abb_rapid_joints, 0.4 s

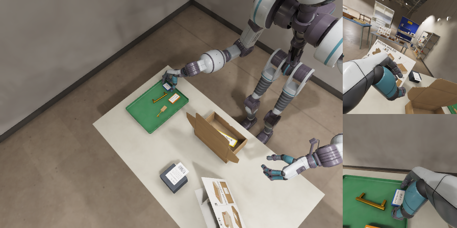R joints 3 13 14 114 -20 -74 98, 538 -523 804, 55 -3 -84, -7 -100 -1, 51, tips 21 9 153, 21 106 155, 9 55 93. L joints 8 49 10 122 70 -50 51, 603 315 1080, 22 -79 -57, -96 -27 -1, 32, tips 21 -32 153, 30 -84 155, 6 -85 154. Torso joints 540. Base. Camera 1093 352 2291, -25 -41 -88, -74 67 -10
T_ROB_R: MoveAbsJ [2.9,13.3,14.4,113.7,-20.1,-74.2,97.8], vmax, fine, tool0;
T_ROB_R: g_MoveTo 50.9;
T_ROB_R: Set_thumb [21.4,9.1,153.5];
T_ROB_R: Set_index [21.3,106.1,154.9];
T_ROB_R: Set_middle [8.6,54.5,93.0];
T_ROB_L: MoveAbsJ [7.8,49.5,9.9,121.6,70.2,-49.8,51.2], vmax, fine, tool0;
T_ROB_L: g_MoveTo 32.1;
T_ROB_L: Set_thumb [21.2,-31.7,152.8];
T_ROB_L: Set_index [29.7,-83.8,154.6];
T_ROB_L: Set_middle [5.9,-84.6,154.3];
Set_torso [539.9];
Set_base [0.0,0.0,0.0];

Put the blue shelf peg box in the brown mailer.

T_ROB_R: MoveAbsJ [2.9,13.2,14.5,113.4,-20.1,-73.9,97.8], vmax, fine, tool0;
T_ROB_R: g_MoveTo 44.3;
T_ROB_R: Set_thumb [21.6,14.1,153.5];
T_ROB_R: Set_index [21.5,102.2,154.9];
T_ROB_R: Set_middle [8.6,54.6,92.6];
T_ROB_L: MoveAbsJ [7.9,49.5,9.8,121.6,70.1,-49.9,51.3], vmax, fine, tool0;
T_ROB_L: g_MoveTo 32.4;
T_ROB_L: Set_thumb [20.9,-31.4,152.8];
T_ROB_L: Set_index [29.7,-84.0,154.7];
T_ROB_L: Set_middle [6.0,-84.7,154.3];
Set_base [0.0,0.1,0.0];
